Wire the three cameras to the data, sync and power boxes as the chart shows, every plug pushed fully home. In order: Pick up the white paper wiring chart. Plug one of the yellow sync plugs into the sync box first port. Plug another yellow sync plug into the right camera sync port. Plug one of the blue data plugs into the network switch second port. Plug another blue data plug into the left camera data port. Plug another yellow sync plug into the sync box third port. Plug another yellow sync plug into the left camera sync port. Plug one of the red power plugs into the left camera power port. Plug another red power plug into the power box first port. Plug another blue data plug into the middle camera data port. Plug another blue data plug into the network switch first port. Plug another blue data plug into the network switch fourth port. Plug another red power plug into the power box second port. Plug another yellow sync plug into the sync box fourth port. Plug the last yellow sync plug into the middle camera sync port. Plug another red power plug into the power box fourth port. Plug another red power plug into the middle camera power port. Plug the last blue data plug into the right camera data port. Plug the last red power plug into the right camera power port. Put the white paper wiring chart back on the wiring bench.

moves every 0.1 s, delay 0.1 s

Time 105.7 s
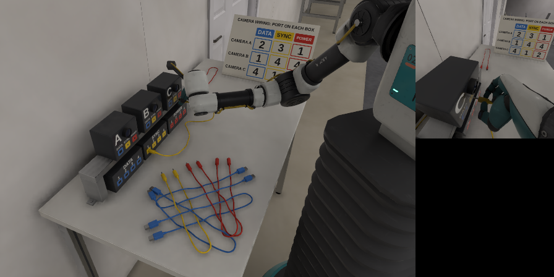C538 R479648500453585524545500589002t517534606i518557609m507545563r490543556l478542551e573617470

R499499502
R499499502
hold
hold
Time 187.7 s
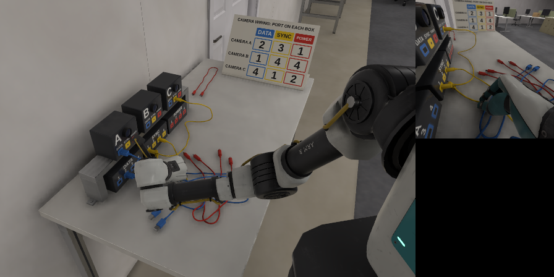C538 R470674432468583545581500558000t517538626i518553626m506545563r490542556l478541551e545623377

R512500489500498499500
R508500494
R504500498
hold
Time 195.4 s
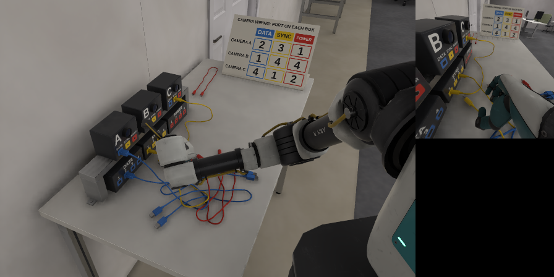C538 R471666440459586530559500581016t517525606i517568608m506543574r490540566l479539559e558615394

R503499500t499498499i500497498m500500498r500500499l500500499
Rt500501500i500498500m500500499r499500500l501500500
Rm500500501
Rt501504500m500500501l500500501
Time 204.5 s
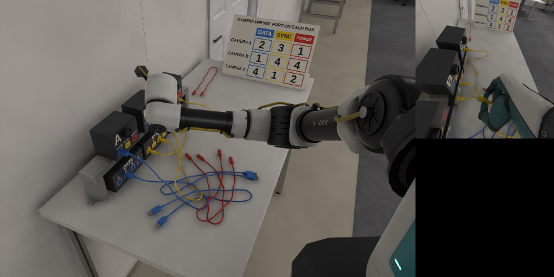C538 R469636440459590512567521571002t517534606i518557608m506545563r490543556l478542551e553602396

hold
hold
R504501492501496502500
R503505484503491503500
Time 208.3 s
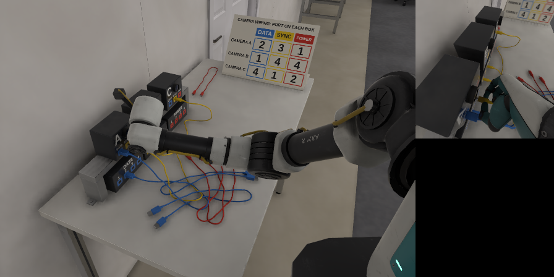C538 R448648432447585497543529585002t516535606i519557608m506545563r490543556l478542551e541612382

Rt503509496i501491495
R501498500t503510496i502490495
R502498500t503511495i502489494
R503498499
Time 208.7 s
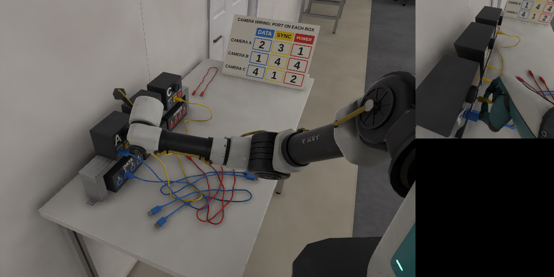C538 R447648432447585497543529585001t516535606i519557608m506545563r490543556l478542551e541612382

R504498499
R506499498
R508499498
R510499497t502508497i501492496
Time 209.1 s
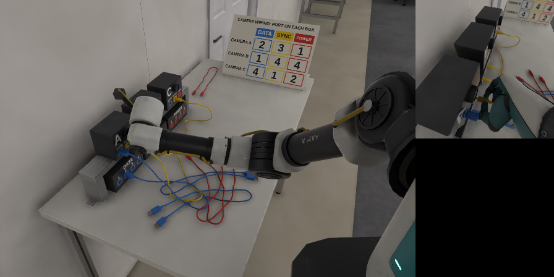C538 R448648431447585497543529586001t516535606i519556608m506545563r490543556l478542551e542612382

R508497498t502505498i501495497
R506498499
hold
hold
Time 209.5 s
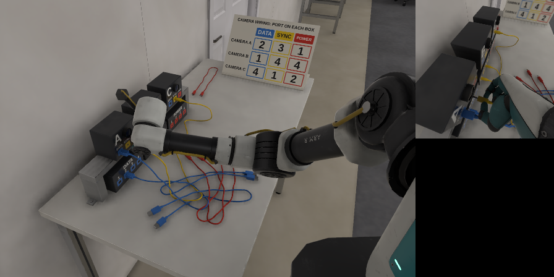C538 R450648431447585497543529585002t517534606i518557608m506545563r490543556l478542551e544612383

hold
R507498498
R510498496t501504498i501495498
R512498496m500500501r500500501l501499501
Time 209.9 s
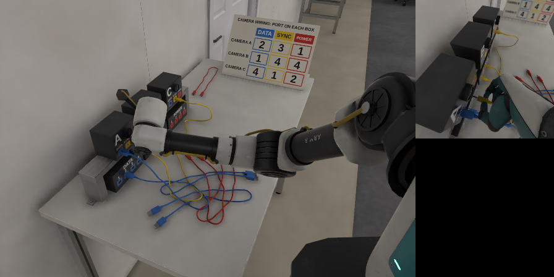C538 R451648430447585497543529586002t517534606i519557608m506545563r490543556l478542551e546612384

R511499497i501496498
R508499498m500499502r500500501
R506499499m500499502r500500501l500500501
Rt501503499
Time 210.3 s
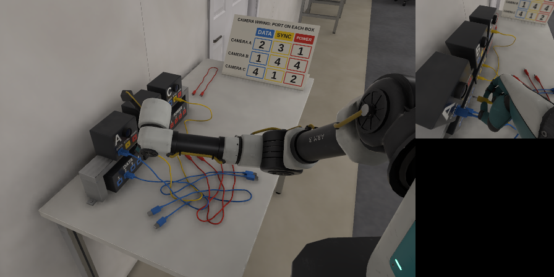C538 R453648429447585497543529585002t517534606i519557608m506544565r490543557l478541552e548612385

Rm500500501r500499501
Rm500500501l501499501
Rr500500501
Rm500500501
R500499501
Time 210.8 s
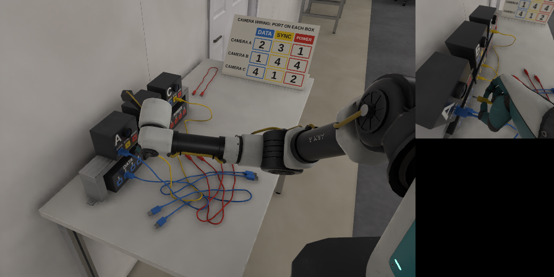C538 R453648429447585497543529585002t517534607i519557608m506544566r490542559l479540553e548612385

R496500502500499501500
R493501503500498501500
R493500503
R495499502
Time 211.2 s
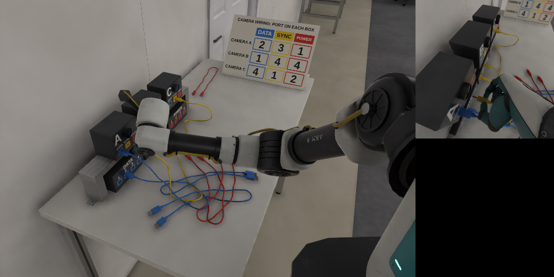C538 R450649430447585496541530586002t517534607i519557608m506544566r490542559l479540553e545612383

R498499502
R500499502
R500498502
R499498501
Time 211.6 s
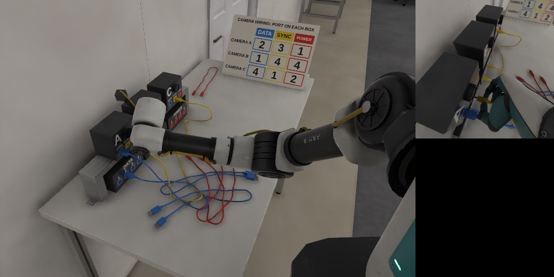C538 R448649431447585496541530586002t517534607i519557608m506544566r490542559l479540553e543612382

R499498501
R500499501
hold
hold
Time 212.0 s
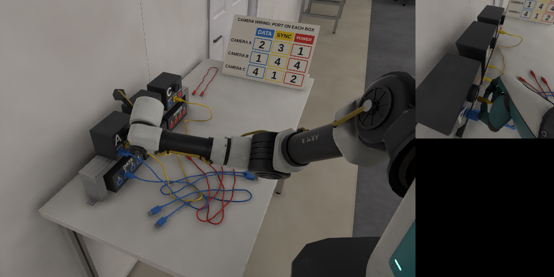C538 R447649432447585496541530586002t517534607i519557608m506544566r490542559l479540553e541612382

hold
R502498500t501507497i501493497
R501498500t502511495i502490495m500500499r499500499
R500498501t502513493i502488493m500500498r499500498l500501499
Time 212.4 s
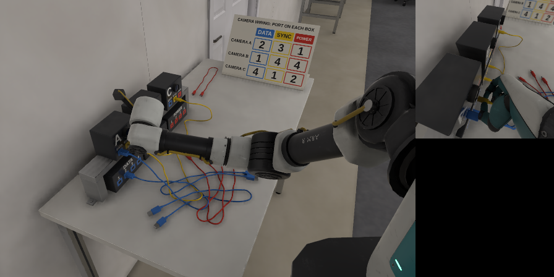C538 R447649432447585496541530586001t516535606i520557608m506544566r490542559l479540553e541612382

R499499501t502515492i502486492r500501498
R498498501t503516491i502484490m500501498r500501498l500501498
R498498500t504518489i502482488
R498498501t505520487i504480486
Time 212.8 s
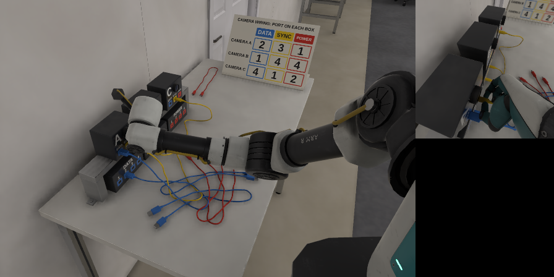C538 R445649432447585496541530586001t516535606i519557608m506545564r490543557l478542551e539612381

R498498501t505522486i505479484m500500499
R498498502
R497498502
R496498502
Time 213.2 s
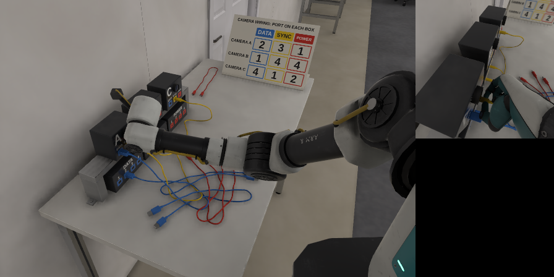C538 R445649432447585496541530586000t515536606i518557608m506545563r490543556l478542551e538611380

R495498502
R496498502
hold
hold
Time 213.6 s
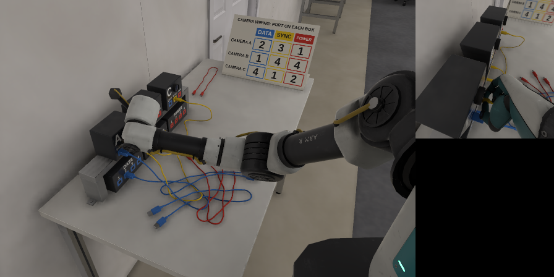C538 R444649433447585496541530586000t515536606i518557608m506545563r490543556l478542551e536611380

hold
hold
R498498501
R497498502
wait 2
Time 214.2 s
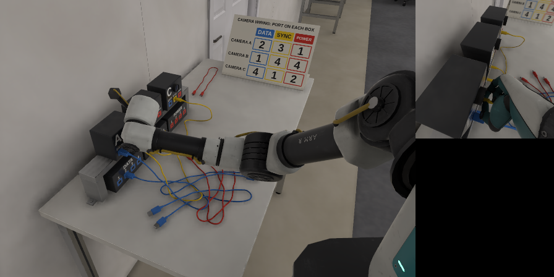C538 R444649433447585496541530586000t515536606i518557608m506545563r490543556l478542551e536611380

R500499501
R502499500t505516491i504483489
R503499500t501506497i501494497
Rt500499500i500501500
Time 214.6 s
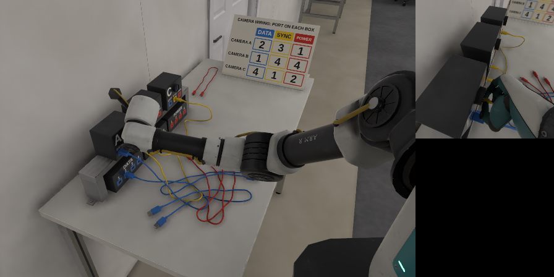C538 R444649433447585496541530586000t515535606i518557608m506545563r490543556l478542551e537611380

Rt500497501i500503500
Rt500495501i499505500
Rt501494502i499506500m500499505r500499502l500499501
Rt502494502m500499506r500498506l501498505
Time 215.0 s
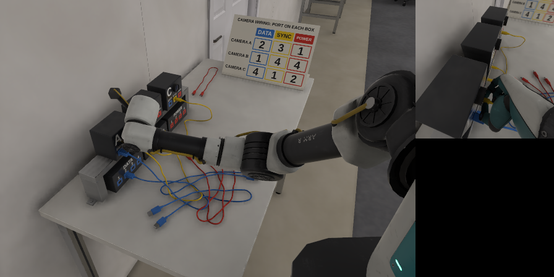C538 R443649433447584496541530586007t515531606i518562608m506545564r490543557l478541551e537611380

Rt503495500i500502500m500500506r500499505l500499504
R504499499t503496500m500500506r500499503l500499503
R506494499m500500505r500500502l500500502
R510489500t501499500r500500502
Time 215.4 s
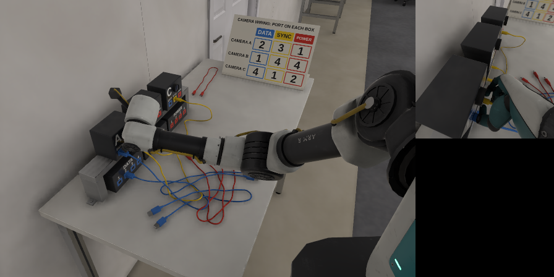C538 R444648433447585496541530586013t518527607i518564608m506544572r490541562l478540556e537611381

R518483499t500502500m500500502r500500502l500500502
R525482497t499504500r500500502
R528485495r500500502l500500502
R526490494
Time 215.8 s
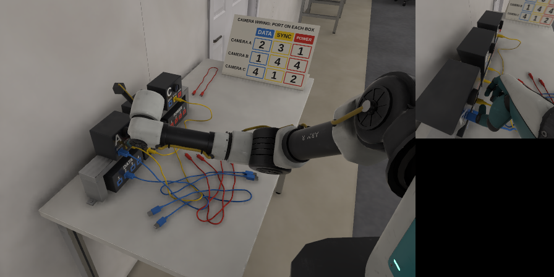C538 R450643432447585496541530586010t518529607i518564608m506544574r490541564l478540558e547609387

R518494495r500499501l501500501
R511497497r500499501
Rl501499501
hold
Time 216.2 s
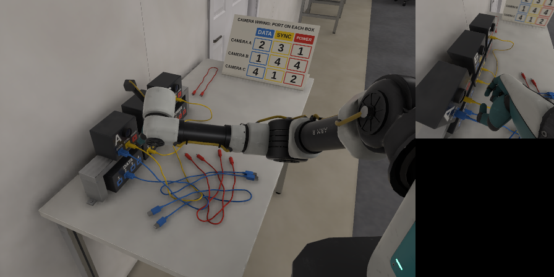C538 R455641430447585496541530586009t517530607i518564608m506544574r490540566l479540559e552608390

hold
hold
R516501503504502499500t500498500i500501500
R530504506507505497500
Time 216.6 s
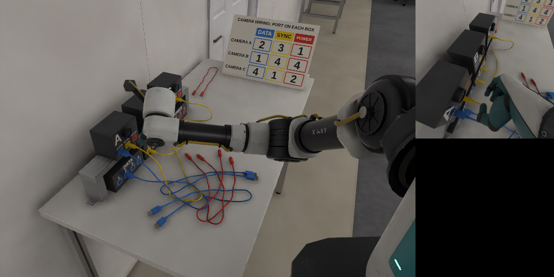C538 R456642430447585498542528586009t517530607i518564608m506544574r490540566l479539560e553608391

R544507509509508495500
R552507511510509494500
R558508513512510493500
R559508514512510492500
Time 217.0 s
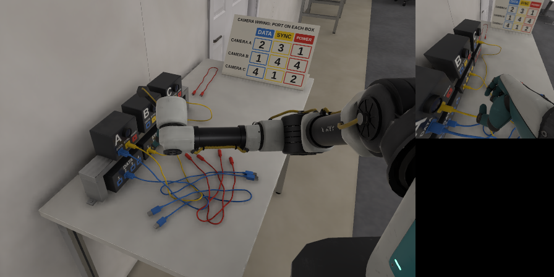C538 R472645434454588512551515585011t517529607i518565608m506544574r490540566l479539560e567603397

R559509513512511492500
R558509513511511493500
R556513514509511495500
R551517515507511498500
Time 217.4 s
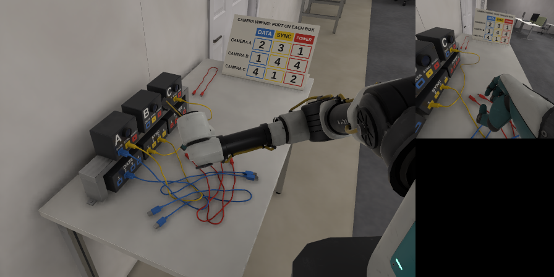C538 R494650440466588532564497577011t517529607i518565608m506544574r490540566l479539560e578596402

R535523515503510503500
R516527514499508508500
R500528512497505507500
R494525510
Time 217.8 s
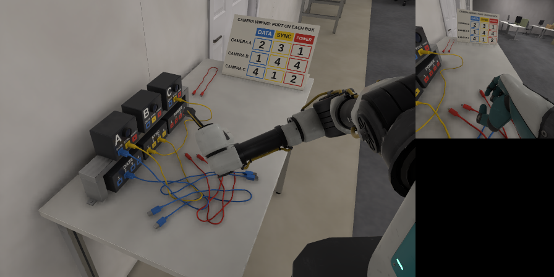C538 R504662446466586538573499568011t517529607i518565608m506544574r490540566l479539560e581600398

R495515505
hold
R502498500
hold
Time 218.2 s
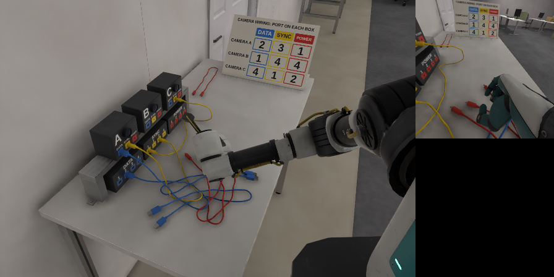C538 R502666448466586538574500568011t517529607i518565608m506544574r490540566l479539560e579606394

hold
hold
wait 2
R502498499
hold
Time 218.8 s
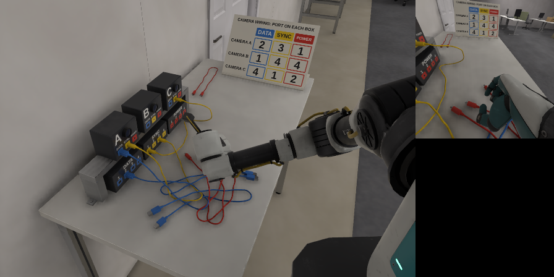C538 R502666448466586538574500568011t517529607i518565608m506544574r490540566l479539560e579606394

hold
hold
R496509507t500501500i500499500
R489520513
